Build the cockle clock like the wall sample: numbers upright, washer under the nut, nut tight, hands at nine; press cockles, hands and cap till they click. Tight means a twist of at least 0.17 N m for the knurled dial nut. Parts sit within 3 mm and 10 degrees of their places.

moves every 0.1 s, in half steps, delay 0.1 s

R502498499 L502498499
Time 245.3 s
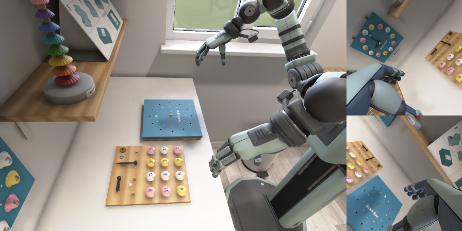C542 R541580419501600500401501489080t513490603i518589604m503590605r489590602e613537467 L540582309501600500599499511081t513510603i518411604m503411605r489410602e623534279

B504502502
B514505506
B526511511
L494506494 B537515515
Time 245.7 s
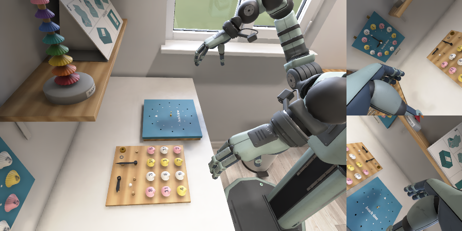C542 R537579415500600499401500487080t513490603i518589604m503590605r489590602e606537463 L537581305500600499599500513081t513510603i518411604m503411605r489410602e619534276

B544518518
B546519518
B543518517
B535515514
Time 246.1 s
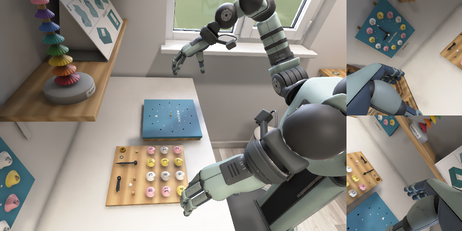C542 R515581397501600500402501482080t513490603i518589604m503590605r489590602e583537450 L521583287501600500598499518081t513510603i518411604m503411605r489410602e606534263

B523510510
R513496507 B511504505
hold
hold
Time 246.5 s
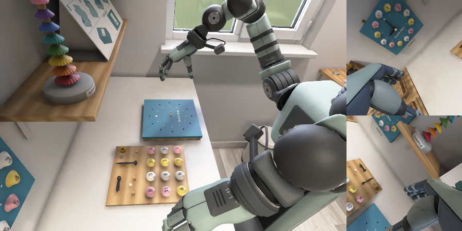C542 R509580390501600500402501480080t513490603i518589604m503590605r489590602e576537445 L517582281501600500598499520081t513510603i518411604m503411605r489410602e603534258

hold
hold
hold
hold
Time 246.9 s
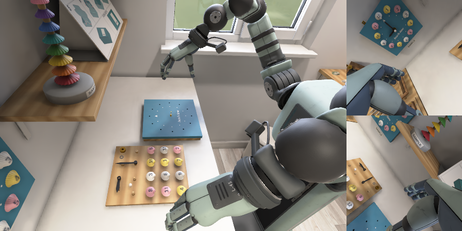C542 R509580391501600500402501480080t513490603i518589604m503590605r489590602e576537445 L517582282501600500598499520081t513510603i518411604m503411605r489410602e603534259

hold
hold
hold
hold
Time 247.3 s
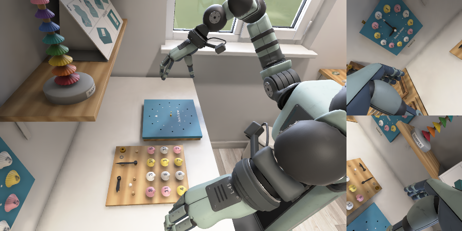C542 R510580391501600500402501480080t513490603i518589604m503590605r489590602e576537445 L518582282501600500598499520081t513510603i518411604m503411605r489410602e603534259

hold
Ri498500500m500490501r500495501
Ri497500500m500463490r500472498
Ri496500500m501451469r501448478
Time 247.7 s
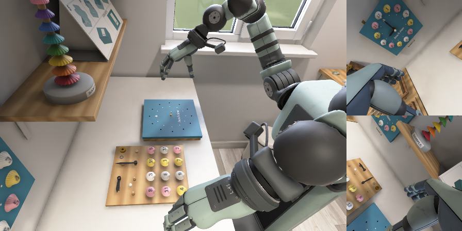C542 R509580391501600500402501480079t513490603i516589604m503575605r489580603e576537445 L517582282501600500598499520081t513510603i518411604m503411605r489410602e603534259

Ri497500500m502463462r502454460
Rm501483471r501475458
Rm501496487
Rm500498494
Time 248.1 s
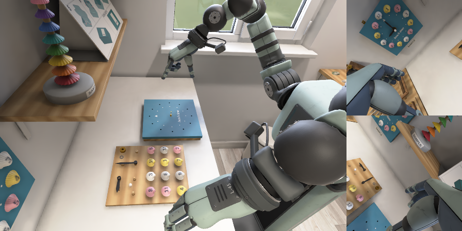C542 R509580391501600500402501480061t513489603i513589604m505537567r491534559e576537445 L517582282501600500598499520081t513510603i518411604m503411605r489410602e603534259

Rm500500496r500500496
R503506495t500503501i500497501r500500498
R502520485t500506501i499494501
R497538471500496500500t500508500i499491499
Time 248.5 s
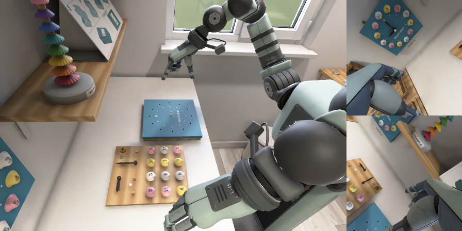C542 R509583389501600500402501480054t513494604i513584605m505537563r492534555e575538445 L517582282501600500598499520081t513510603i518411604m503411605r489410602e603534259

R496556459500492500500t500510495i500490494
R495568449500484500500t500511490i500490490
R495574443500476500500t500511487i500491488
R495578443500470500500t500508495i500497499
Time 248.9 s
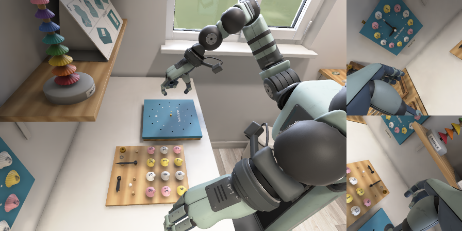C542 R508596380501600500405501470035t513506596i513571595m505537563r492534555e569540442 L517582282501600500598499520081t513510603i518411604m503411605r489410602e603534259

R495578443501468502500t500514498i501487497m500500498r500500498
R495578443498470501500t499500498i500499497m501500500r500499500
R495578443498470501500t500501499i500499500r500500501
R494578441498470501500t500496498i500504498m500500501r500500501e450540474
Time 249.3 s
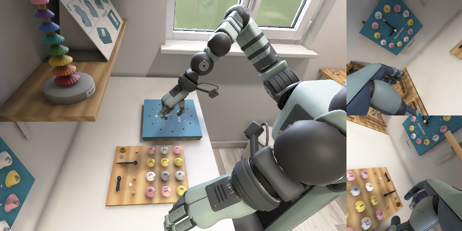C542 R506613368501600500414501449027t513512593i513566593m506537562r492533555e559546438 L517582282501600500598499520081t513510603i518411604m503411605r489410602e603534259

R494578441500470500500t500498498i500502498e449542470
R492578442500470500500
R493578444499468503500
R495580445498468501500
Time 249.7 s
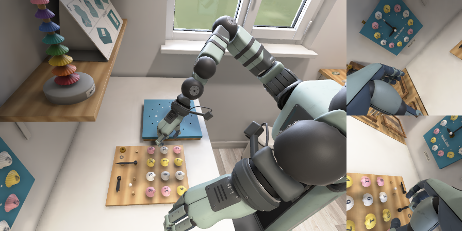C542 R504630355501600500428501431029t513511591i513568591m505537563r492534555e549555430 L517582281501600500598499520081t513510603i518411604m503411605r489410602e603534259

R495580445498470501500
R496574453500470500500
R499566469501470502500
R500550485499470503500
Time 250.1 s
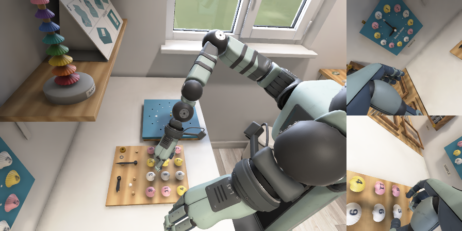C542 R503648345500600501447501415029t513511591i513568591m505537563r492534555e542564422 L517582281501600500598499520081t513510603i518411604m503411605r489410602e603534259

R501532496498470501500
R502514499498474501500
R503504501
hold
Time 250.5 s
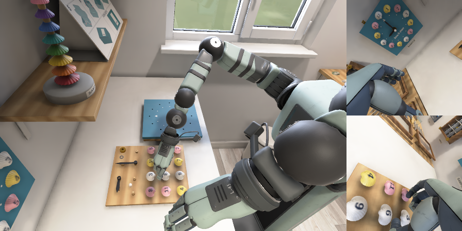C542 R503651345500600500460500408029t513511591i513568591m505537563r492534555e541567422 L517582282501600500598499520081t513510603i518411604m503411605r489410602e603534259

hold
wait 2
R503496501
hold
hold
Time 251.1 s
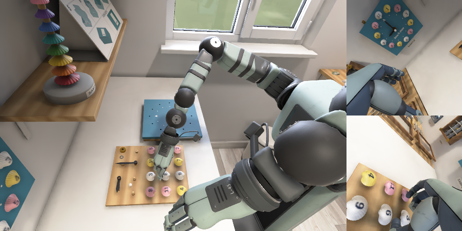C542 R503650345500600500460500408029t513511591i513568591m505537563r492534555e541567422 L517582281501600500598499520081t513510603i518411604m503411605r489410602e603534259

hold
R503514503
R504528505502500499500e494522500
R504534507
R504532507
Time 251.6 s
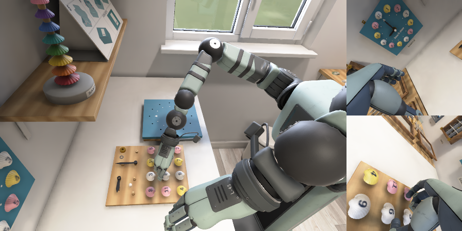C542 R503654345500600501460501408029t513511591i513568591m505537563r492534555e540570422 L517582281501600500598499520081t513510603i518411604m503411605r489410602e603534259

R502530506
R503528503
R502520499
R502514499
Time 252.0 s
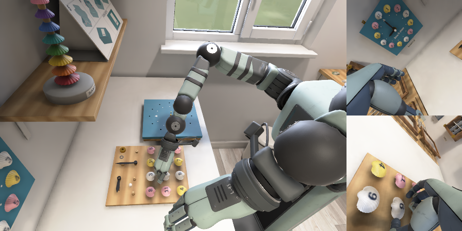C542 R504661346500600501460501408029t513511591i513568591m505537563r492534555e539574421 L517582281501600500598499520081t513510603i518411604m503411605r489410602e603534259

hold
hold
hold
Rt500503500i500497500
Rt501505500i501495500
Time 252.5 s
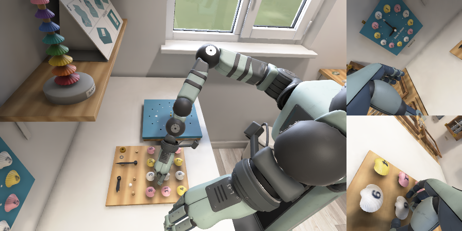C542 R504662346500600501460501408029t513511591i513568591m505537563r492534555e539574421 L517582281501600500598499520081t513510603i518411604m503411605r489410602e603534259

hold
Rt501504500i501495500
Ri500495500
Ri500495500
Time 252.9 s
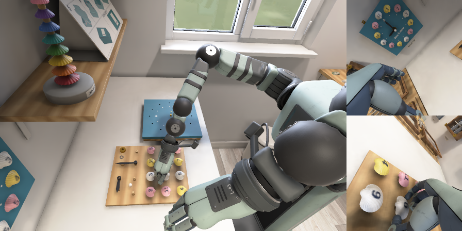C542 R504662346500600501460501408021t514516591i514562591m505537563r492534555e539574421 L517582281501600500598499520081t513510603i518411604m503411605r489410602e603534259

Rt500497500i500499500
Rt499500499i500498499m500500499r500500499
Rt500502499i501497499m500500497r500500498
Rt500503499i501496499r500500497
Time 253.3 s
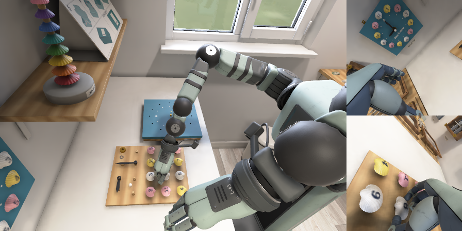C542 R504662346500600501460501408020t513515590i514560591m505537561r492534555e539574421 L517582281501600500598499520081t513510603i518411604m503411605r489410602e603534259

Rt500504499m500500497
Ri500495499m500500497r500500498
Rt500503500r500501498
R503498501m500500498
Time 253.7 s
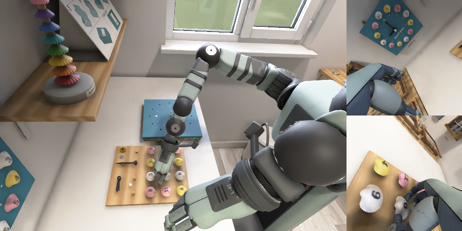C542 R504662346500600501460501408018t513517590i514560591m505537558r492534552e539574421 L517582281501600500598499520081t513510603i518411604m503411605r489410602e603534259

R503494501
R503490501
R503482501
R503470501
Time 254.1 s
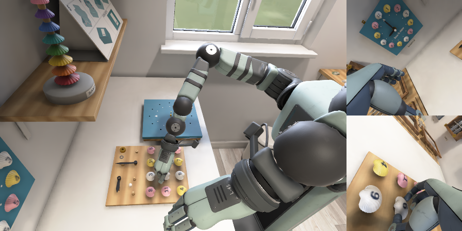C542 R504660346500600501460501408018t513518591i514559591m505537557r492535551e539573422 L517582281501600500598499520081t513510603i518411604m503411605r489410602e603534259

R504454505
R505434511
R513436534500502500500
R526454569e533478572
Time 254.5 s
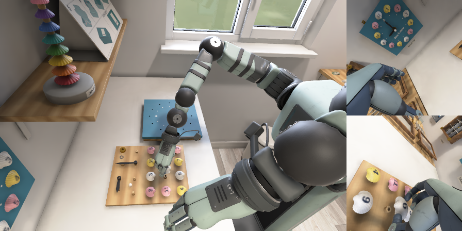C542 R505648349500600501459500409018t513518591i514559591m505537557r492535551e543565426 L517582281501600500598499520081t513510603i518411604m503411605r489410602e603534259

R534476596499502498500e541494592
R537490606499502498500e549506596
R538498608500504500500e556512592
R539498605
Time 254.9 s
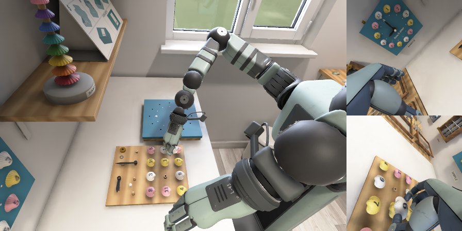C542 R512645370500600500457500410018t513518591i514559591m505537557r492535551e554566447 L517582282501600500598499520081t513510603i518411604m503411605r489410602e603534259

R538498603502502499500
R539498605502502499500
R539498605502504499500
R539498605
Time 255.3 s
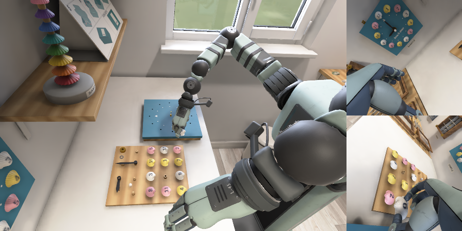C542 R520645393500600500455500410018t513518591i514559591m505537557r492535551e571572465 L517582282501600500598499520081t513510603i518411604m503411605r489410602e603534259

R537498606500502500500
R537498606500504500500
R539500605
R539502605e571600513
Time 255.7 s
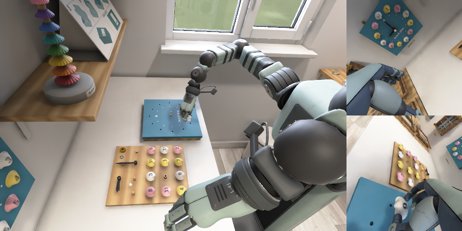C542 R528645414500600499454499411018t513518591i514559591m505537557r492535551e591593476 L517582282501600500598499520081t513510603i518411604m503411605r489410602e603534259

R534512588502502499500t501504499i501495499r500500499e556560506
R526528563504504499500e543528503
R513534536504504499500e528512502
R504526513502504499500e511502501
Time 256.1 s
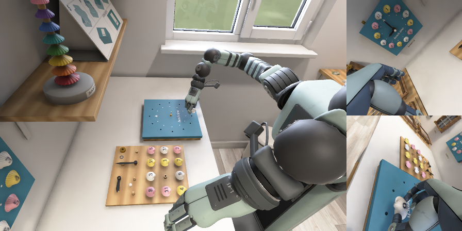C542 R534651428500600500452500412018t514518591i514559592m505537557r492535550e601603476 L517582282501600500598499520081t513510603i518411604m503411605r489410602e603534259

R501514502e504496501
R502506499
hold
hold
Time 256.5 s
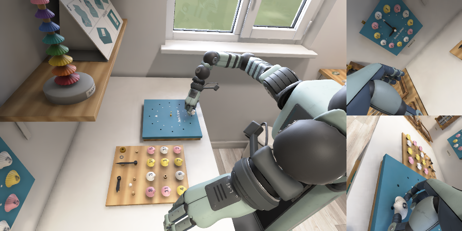C542 R534653429500600500451501413018t514518591i514559592m505537557r492535550e602603476 L517582282501600500598499520081t513510603i518411604m503411605r489410602e602534259

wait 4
R503498497
hold
hold
hold
R501502496500496500500
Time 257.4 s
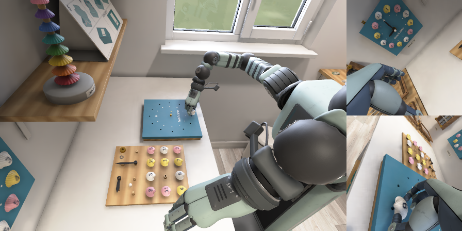C542 R534653429500600501451501413018t514518591i514559592m505537557r492535550e602603476 L517582282501600500598499520081t513510603i518411604m503411605r489410602e602534259

R502506493499492498500
R503508495
R501508497500498500500
R502508499
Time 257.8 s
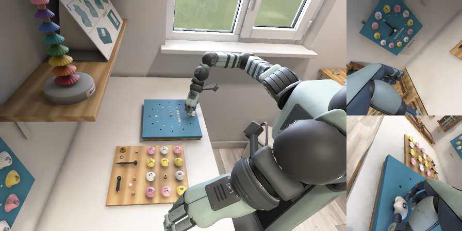C542 R534655428501600500455501411018t514518591i514559592m505537557r492535550e600602476 L517582282501600500598499520081t513510603i518411604m503411605r489410602e602534259

R504508499
R504510499
R502510499t499504498
R502510499
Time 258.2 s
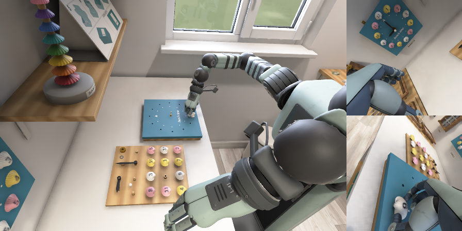C542 R534657428501600500455501411017t514518591i514559592m505537557r492535550e601602476 L517582282501600500598499520081t513510603i518411604m503411605r489410602e602534259

R501508497
hold
hold
hold
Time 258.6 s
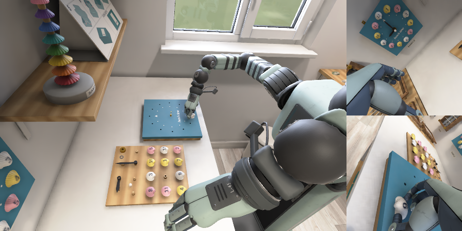C542 R534658428501600500455501411017t513518591i514559592m505537557r492535550e601602476 L517582282501600500598499520081t513510603i518411604m503411605r489410602e602534259

Rt500502499i501496499
Rt500501500i500499500
Rt500499500i500501500
hold
R502500499t500499500i500501500
Rt500498500i500502500
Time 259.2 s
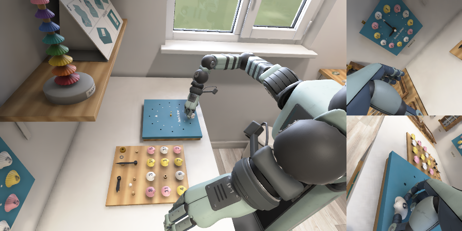C542 R534658428501600500455501411019t513517591i514560592m505537557r492535550e601602476 L517582282501600500598499520081t513510603i518411604m503411605r489410602e602534259

Rt499496500i499504500
Rt499493500i498509500m500500502r500500502
Rt499495500i498510500m500500504r500499503
Rt498497500i498509500m500500504r500499504
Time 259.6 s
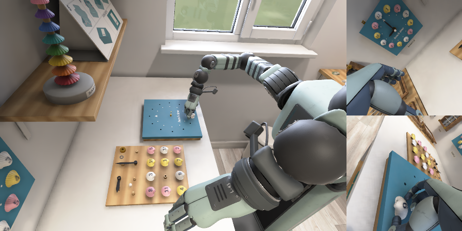C542 R534658428501600500455501411028t512511591i513567591m505537558r492534552e601602476 L517582282501600500598499520081t513510603i518411604m503411605r489410602e602534259

Rt500499500i499506500m500500503r500499503
Rm500500502r500500502
Rt501500500
R502498499m500500501r500500501
Rt502500500i500500501
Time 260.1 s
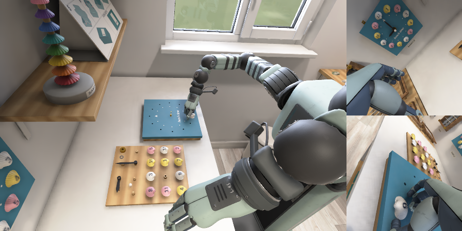C542 R534658428501600500455501411031t513510591i512572591m505537562r492534555e601602476 L517582282501600500598499520081t513510603i518411604m503411605r489410602e602534259

R501494497t501500500i500499501
R501490497i500498501
R502484499i500497500
R502480499
R500482492
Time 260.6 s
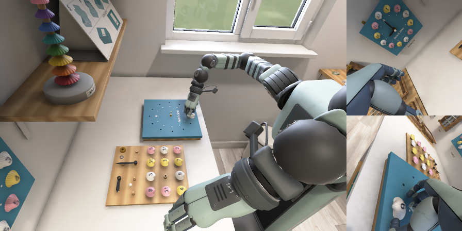C542 R534656428501600500455501411030t513510591i513570592m505537562r492534555e601602476 L517582282501600500598499520081t513510603i518411604m503411605r489410602e602534259

R497486484i500499500
R495490476
R494494473
R495498478
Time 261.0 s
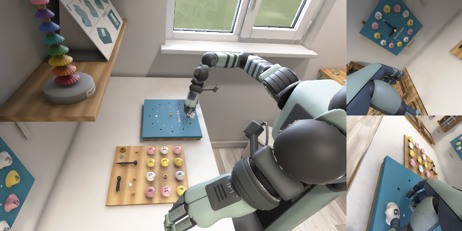C542 R532654425501600500455501411030t513510591i513569592m505537562r492534555e598599476 L517582282501600500598499520081t513510603i518411604m503411605r489410602e602534259

R498500486
R500504494
R501508497
R504514501
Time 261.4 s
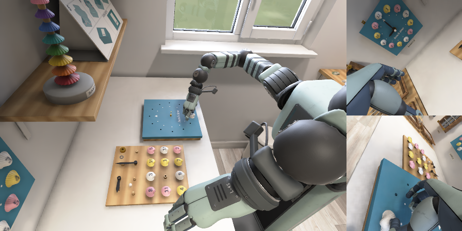C542 R532654422501600500455501411030t513510591i513569592m505537562r492534555e596598476 L517582282501600500598499520081t513510603i518411604m503411605r489410602e602534259

R507518502
R509522503
R509526503t500499500
hold
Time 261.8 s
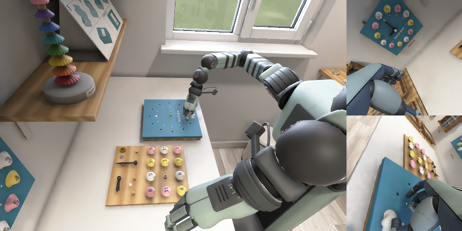C542 R532655422500600501455501411028t512512590i513569592m505537562r492534555e597598476 L518582281501600500598499520081t513510603i518411604m503411605r489410602e602534259

R508524504
Rt502498501
Rt502497501
R508520504
R504508501t503497501
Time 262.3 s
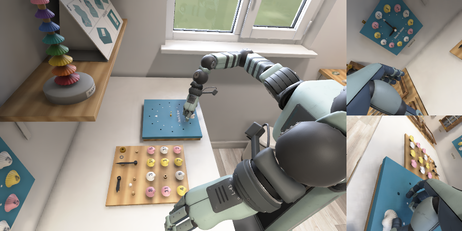C542 R532655422500600502455502411028t512512590i513569592m505537562r492534555e596598476 L518582281501600500598499520081t513510603i518411604m503411605r489410602e602534259

R500492500t503496501
R499474498
R500458494t501498500
R499454469t499501500
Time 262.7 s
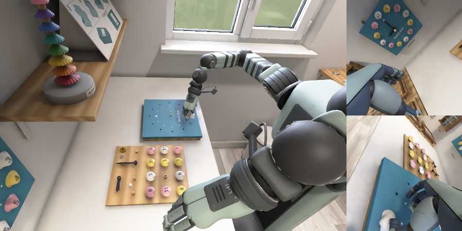C542 R531651422501600500455501411031t514508591i513569592m505537562r492534555e596597476 L517582282501600500598499520081t513510603i518411604m503411605r489410602e602534259

R490458442
R481474418500498500500t499502500
R477490407
R478498402500498500500
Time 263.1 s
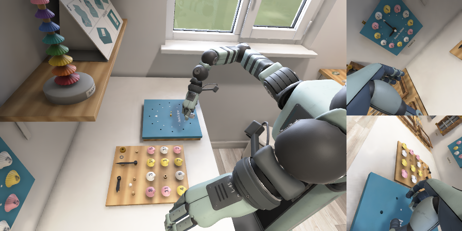C542 R528645409501600501455501411030t513510591i513568592m505537562r492534555e584585474 L517582282501600500598499520081t513510603i518411604m503411605r489410602e602534259

R478498402
R480498402499498503500
R480500402
R478500402498498501500
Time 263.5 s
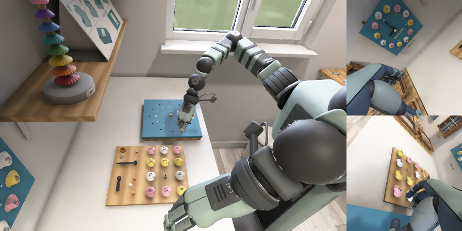C542 R523645389501600501456501410029t513510591i513568592m505537562r492534555e567571462 L517582282501600500598499520081t513510603i518411604m503411605r489410602e603534259

R477500400498496501500
R478504402e429488421
R480512410e439498425
R487530437498498501500
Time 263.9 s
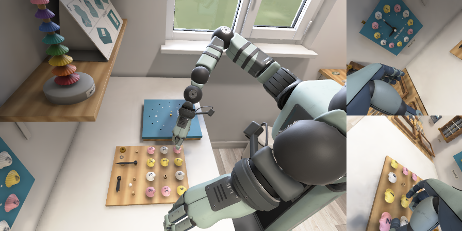C542 R517646368501600500458501409029t513510591i513568592m505537562r492534555e552567446 L517582282501600500598499520081t513510603i518411604m503411605r489410602e603534259

R494540466
R499536490499498503500
R502522499
hold
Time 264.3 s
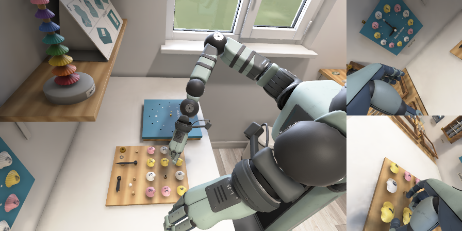C542 R516653362500600500459500409029t513510591i513568592m505537562r492534555e548570441 L517582282501600500598499520081t513510603i518411604m503411605r489410602e603534259

R503502501
hold
hold
hold
hold
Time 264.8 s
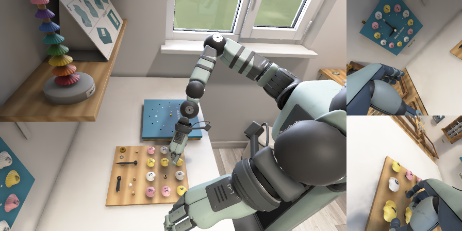C542 R516654362500600500459500409029t513510591i513568592m505537562r492534555e548570441 L517582282501600500598499520081t513510603i518411604m503411605r489410602e603534259

hold
R503498501
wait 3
R504512501500498500500
R504524501
R504530501
